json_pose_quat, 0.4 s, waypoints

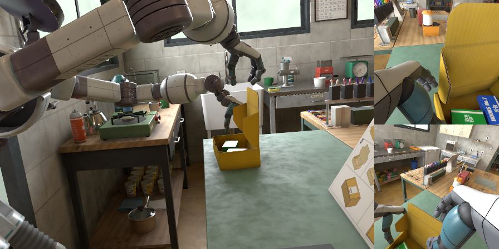R 825 49 1144, -2 37 -93, 100 9 1, 50, tips 21 23 153, 30 93 155, 6 93 154. L 862 218 905, -23 -47 -85, -97 18 16, 90, tips 21 -3 154, 30 -113 155, 5 -113 155. Base. Camera 388 -1119 1280, 17 96 -23, 98 -20 -9
{"right": {"position": [0.825, 0.049, 1.144], "rotation": [0.134, -0.663, -0.724, -0.131], "gripper": 0.050, "thumb": [0.021, 0.023, 0.153], "index": [0.030, 0.093, 0.155], "middle": [0.006, 0.093, 0.154]}, "left": {"position": [0.862, 0.218, 0.905], "rotation": [0.250, 0.632, -0.725, 0.107], "gripper": 0.090, "thumb": [0.021, -0.003, 0.154], "index": [0.030, -0.113, 0.155], "middle": [0.005, -0.113, 0.155]}, "base": [0.000, 0.000, 0.000]}

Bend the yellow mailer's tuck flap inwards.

{"right": {"position": [0.861, 0.023, 1.141], "rotation": [0.155, -0.745, -0.631, -0.149], "middle": [0.006, 0.094, 0.155]}, "left": {"position": [0.862, 0.218, 0.904], "middle": [0.005, -0.114, 0.155]}}
